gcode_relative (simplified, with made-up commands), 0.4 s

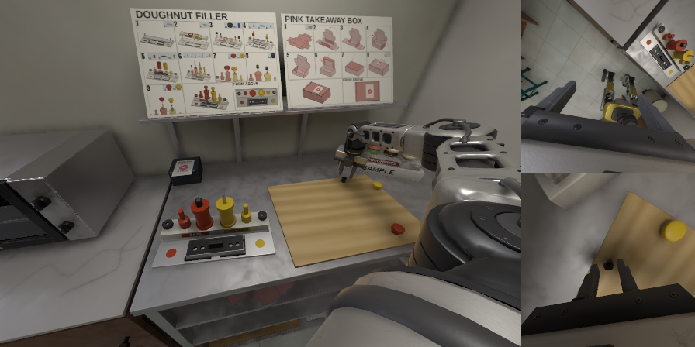R 361 -705 54, 5 -20 -98, -97 -25 0, 33. L 330 200 468, 0 0 -100, 0 -100 0, 110. Base. Head -38 36. Camera 109 -53 488, 64 -49 -59, -61 -79 0

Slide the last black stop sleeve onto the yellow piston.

T1 G91 G1 X0.5 Y-0.4 Z-22.3
